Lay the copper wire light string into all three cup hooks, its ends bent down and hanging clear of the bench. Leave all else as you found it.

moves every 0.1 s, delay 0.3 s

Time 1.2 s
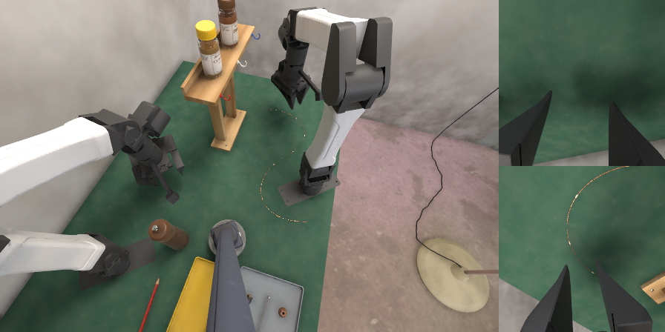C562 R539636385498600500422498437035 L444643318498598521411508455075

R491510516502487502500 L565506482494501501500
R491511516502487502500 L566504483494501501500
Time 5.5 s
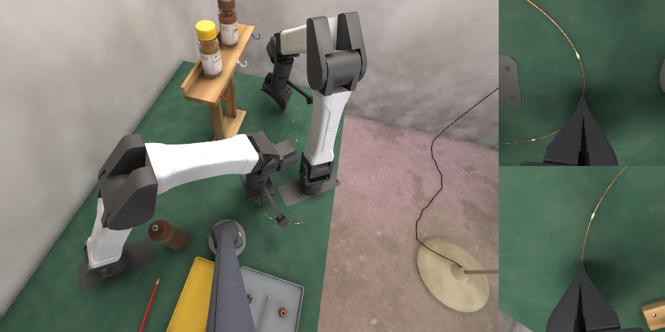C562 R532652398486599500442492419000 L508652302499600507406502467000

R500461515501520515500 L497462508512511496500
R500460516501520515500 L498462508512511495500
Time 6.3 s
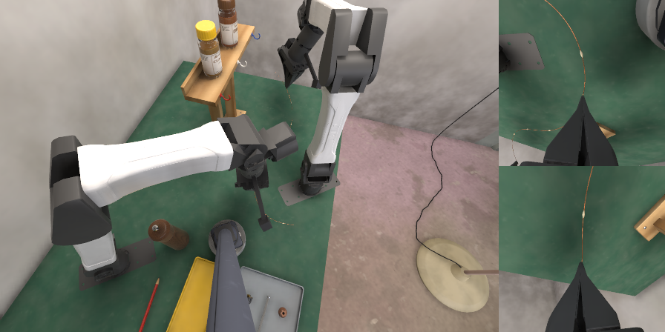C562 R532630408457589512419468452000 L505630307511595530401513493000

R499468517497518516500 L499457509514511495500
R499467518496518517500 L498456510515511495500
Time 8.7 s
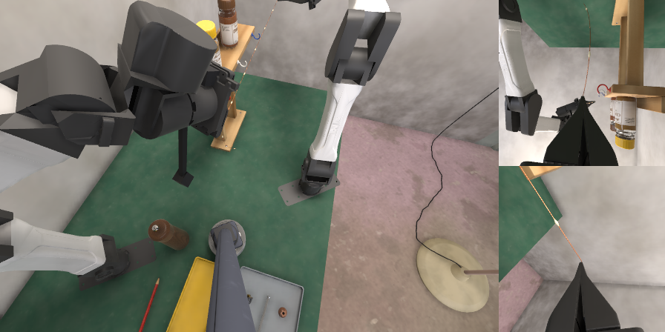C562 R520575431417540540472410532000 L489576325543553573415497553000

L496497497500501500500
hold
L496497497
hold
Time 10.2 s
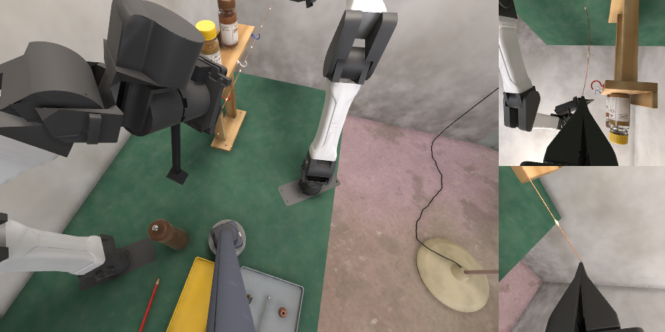C562 R517574432416540538472410533000 L485575326542552574414497551000

R499529505494500499500 L496525496496496503500
R503535503491500500500 L497520497497494502500
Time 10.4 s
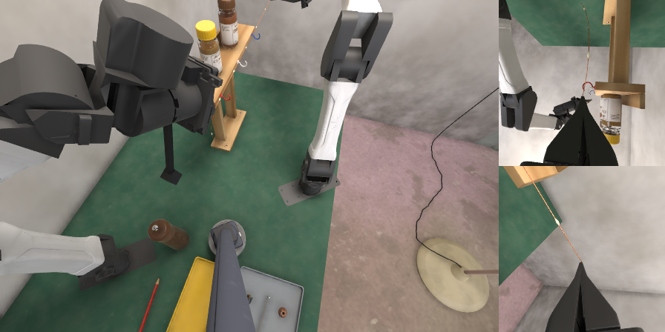C562 R514576432415541534471411534000 L482577326539554574413496549000

R505537500489500501500 L498517498498492502500
R505538496486500503500 L502515500499489502500
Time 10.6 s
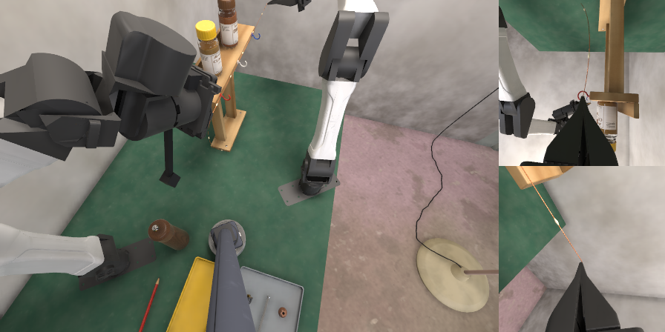C562 R513578432415541533471411536000 L481581326538556574413495548000

R505540493482500505500 L506517501500487503500
R502540490480500507500 L508519503501485504500
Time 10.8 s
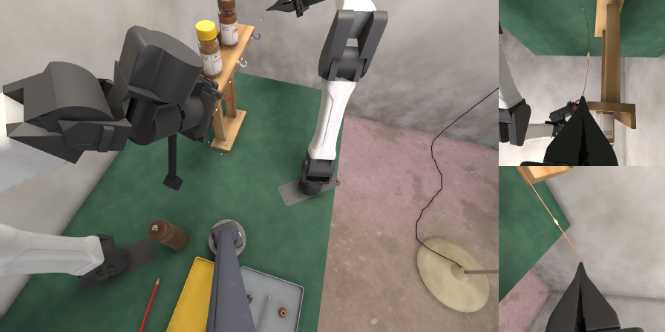C562 R513583432415543530471413540000 L481584326534558574411495546000

R499539488478500508500 L509516503502484504500
R496538486476500508500 L509511504504483502500
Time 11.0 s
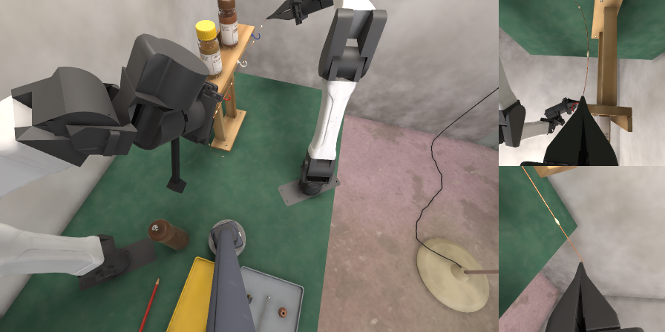C562 R514589431414544527472416546000 L481585326531557576409495540000

R496536485475500508500 L508508504505483501500
R495533482475500509500 L506508505506484501500
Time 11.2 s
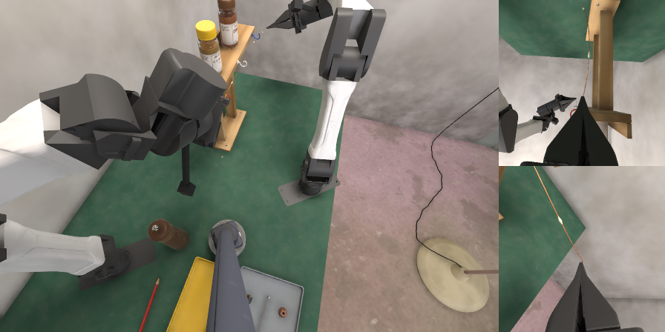C562 R514595429413544523474420555000 L482589326523558578406493533000

R493530480475500509500 L504509506507484501500
R492528478475500509500 L504510507508484501500
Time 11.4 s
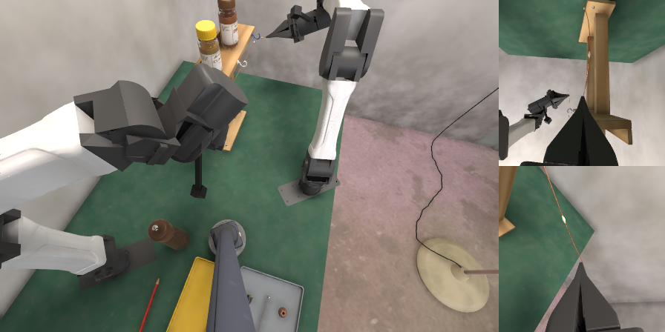C562 R513602427411543516478429566000 L484592327512557582403491521000

R491525476476500508500 L504510507509485501500
R490524474476500508500 L505509508509485500500
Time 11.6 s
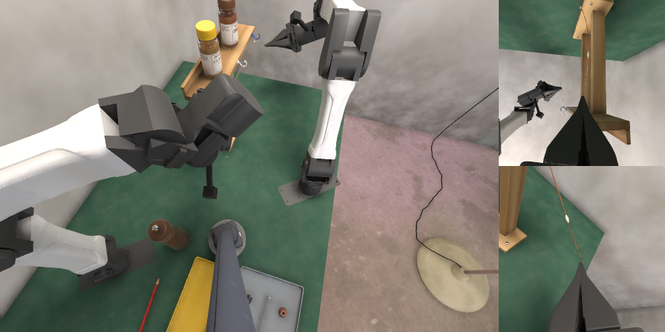C562 R512607423409540510481437575000 L484593328504554584401490511000

R489523473475500507500 L504508508509486499500
R489521472475500507500 L505508508509487498500
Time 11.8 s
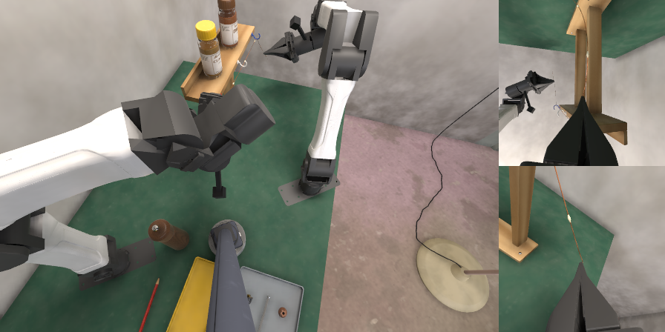C562 R511610420407537505484447583000 L485595329496550587401490501000

R490518471476500507500 L505508508509488498500
R491515469477501506500 L505507509508488497500
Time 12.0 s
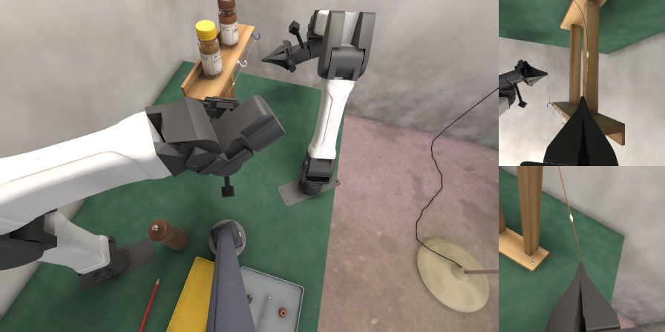C562 R509614415405532500486458590000 L485596331488545589401491491000

R491512468477501506500 L505507510507489496500
R490504469478501506500 L505505510506490495500
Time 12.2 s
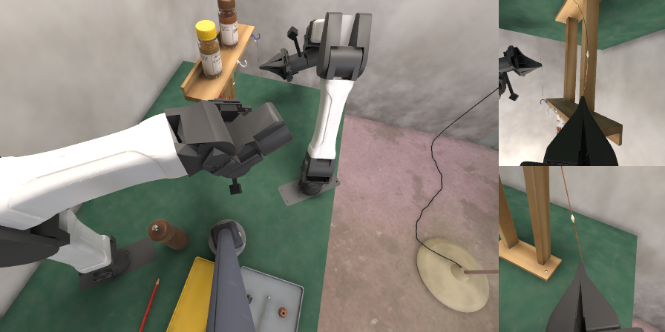C562 R508616411404528496488470595000 L486597332482540590402493483000

R490497472481501507500 L504504509505492494500
R492492477486501506500 L503502508504493495500
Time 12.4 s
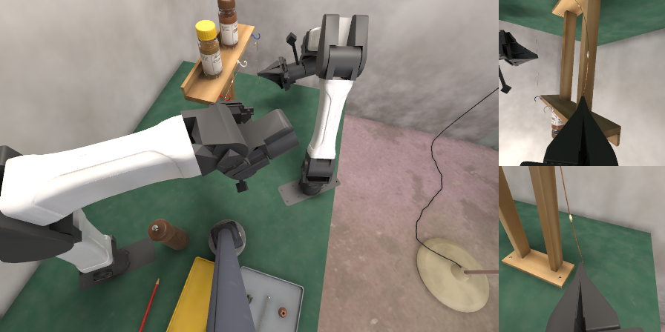C562 R507619407403525494489480597000 L486598333478537590403495478000

R494492483490501504500 L501501507502495496500
R496494490494501503500 L501501506
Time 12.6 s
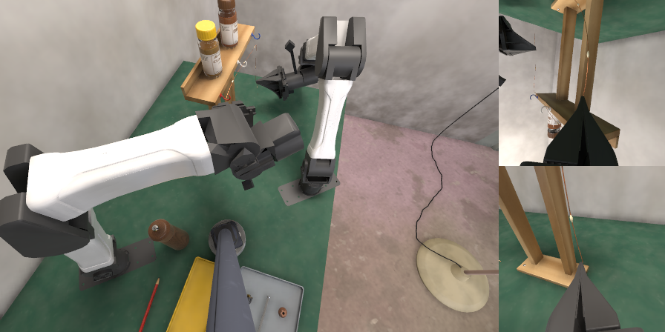C562 R505621401402520491490496599000 L487599335473535590404500471000

hold
hold
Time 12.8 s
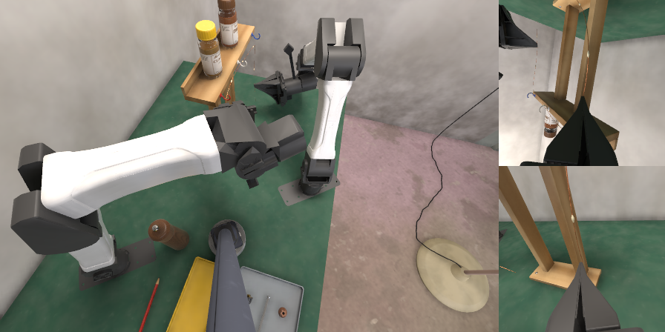C562 R504621397402516490490504599000 L488600336471534589406504468000

hold
R505495503502502500500
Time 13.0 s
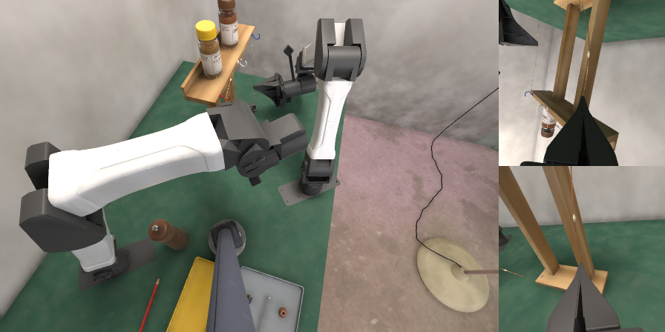C562 R503621396402515490490507599000 L488599337470534589406506466000

R512496508505503499500
R521496515511504497500
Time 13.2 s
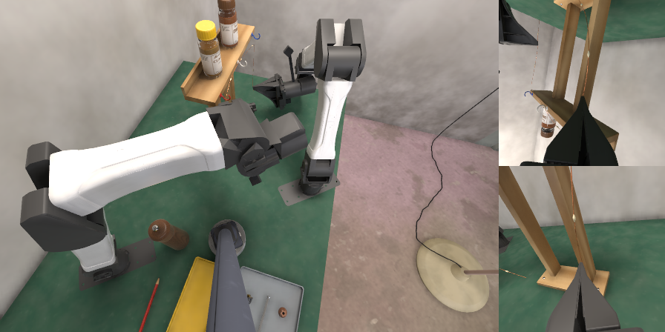C562 R503621396402515490491507599000 L488599337470534589406506466000

R529496522516505495500
R532495528519505494500
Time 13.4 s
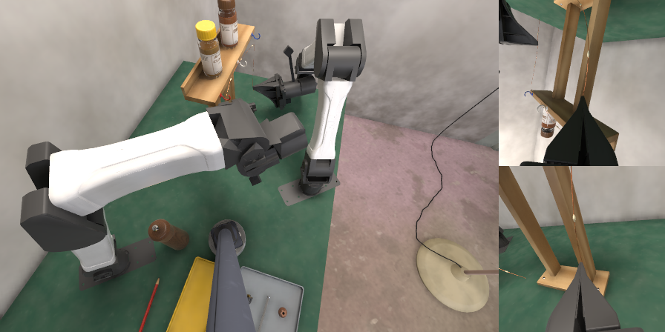C562 R504621396402515490491507599000 L488599337470534589406506466000

R530494530520504494500
R523488529520502494500
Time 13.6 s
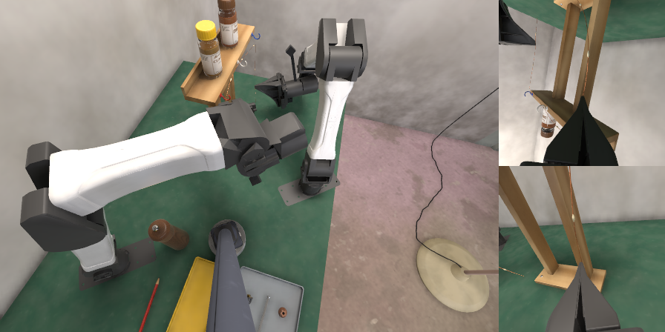C562 R507620398402517494494500600000 L488599337470534589406506466000

R516481528519501494500
R511472525518501494500
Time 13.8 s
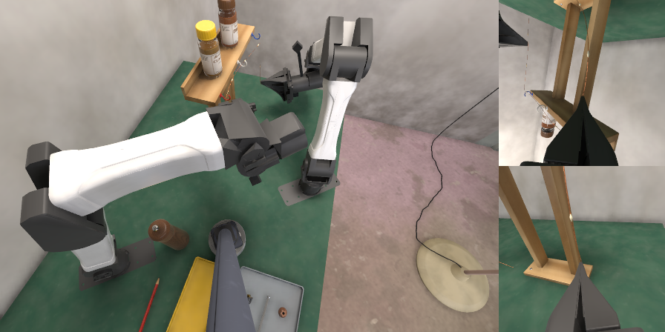C562 R513618403402520500497488599000 L488599337470534589406506466000

R508468523517501494500
R504464521516500494500
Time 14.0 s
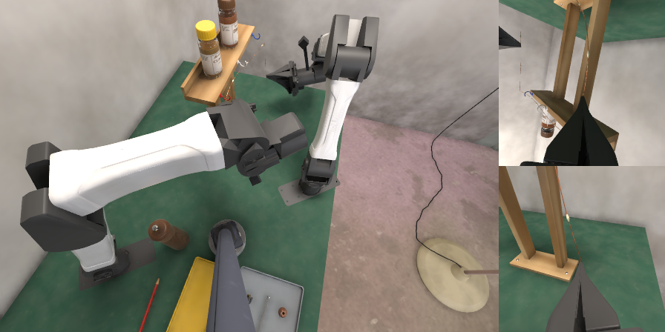C562 R516616408403523503498476597000 L488599337470534589406506466000

R500462519517499493500
R490467517514497493500
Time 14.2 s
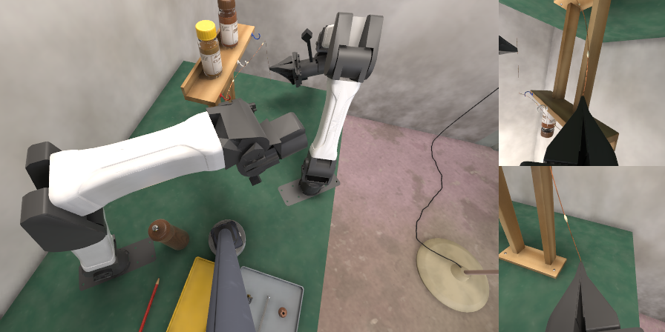C562 R518612413403525506497466594000 L488599337470534589406506466000

R481477514510495493500
R476487510506495495500
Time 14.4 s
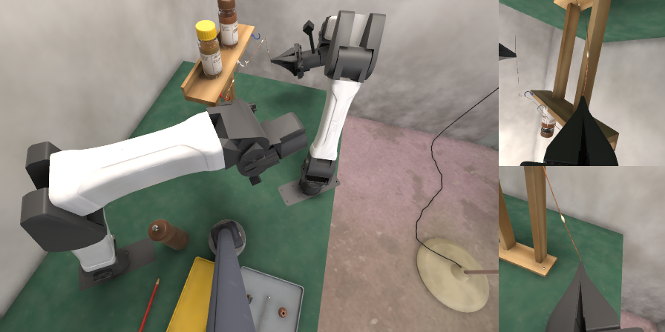C562 R518607416404528508496458591000 L488599337470534589406506466000

R480494508503496496500
R488501506
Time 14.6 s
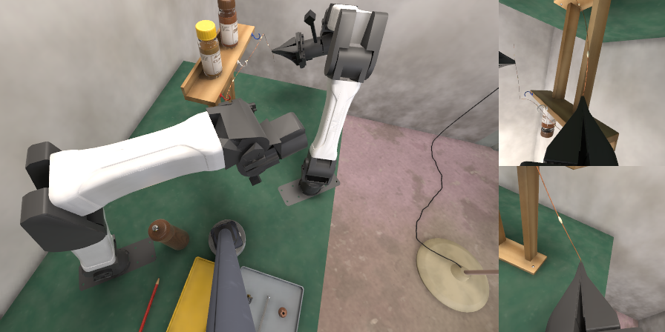C562 R518603419405530510494453588000 L488599337470534589406506466000

hold
hold
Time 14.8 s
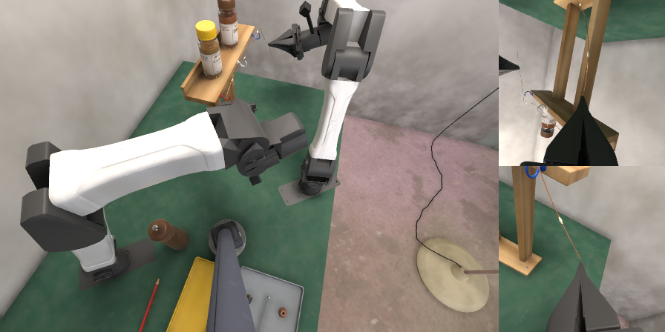C562 R514599420406532508490449585000 L488599337470534589406506466000

hold
R501509504
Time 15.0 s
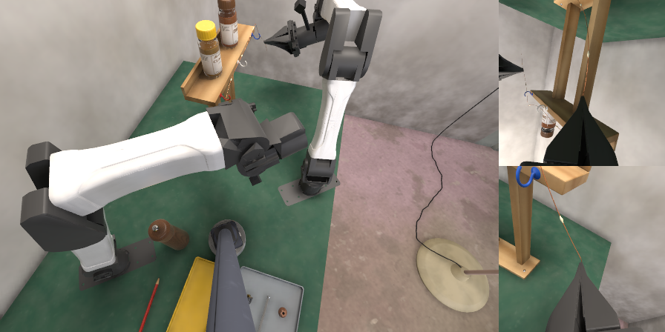C562 R511598421406533507488448585000 L488599337470534589406506466000

R503514504498500499500
R505520502497500500500
